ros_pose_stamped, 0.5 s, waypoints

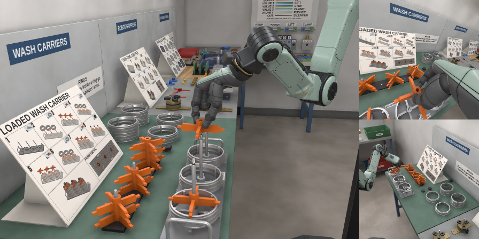R 530 334 225, 25 24 -94, 69 -72 0, 8, tips 20 37 149, 21 74 150, 8 54 76, -13 51 67. Base. Camera 449 1183 543, 16 -92 -35, -99 -16 -2
pose: {position: {x: 0.5302, y: 0.3344, z: 0.2246}, orientation: {x: -0.914, y: -0.367, z: -0.161, w: 0.066}}
gripper: {position: 0.0083}
thumb: {thumb_x: 0.0197, thumb_y: 0.0366, thumb_z: 0.1486}
index: {index_x: 0.0210, index_y: 0.0741, index_z: 0.1498}
middle: {middle_x: 0.0084, middle_y: 0.0538, middle_z: 0.0755}
ring: {ring_x: -0.0135, ring_y: 0.0511, ring_z: 0.0672}
base: {forward: 0.0000, left: 0.0000, turn_left: 0.000}

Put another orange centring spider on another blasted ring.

pose: {position: {x: 0.5289, y: 0.3338, z: 0.1373}, orientation: {x: -0.909, y: -0.378, z: -0.163, w: 0.071}}
gripper: {position: 0.0000}
thumb: {thumb_x: 0.0205, thumb_y: 0.0483, thumb_z: 0.1454}
index: {index_x: 0.0229, index_y: 0.0627, index_z: 0.1465}
middle: {middle_x: 0.0084, middle_y: 0.0534, middle_z: 0.0762}
ring: {ring_x: -0.0135, ring_y: 0.0512, ring_z: 0.0671}
base: {forward: -0.0001, left: 0.0000, turn_left: 0.000}
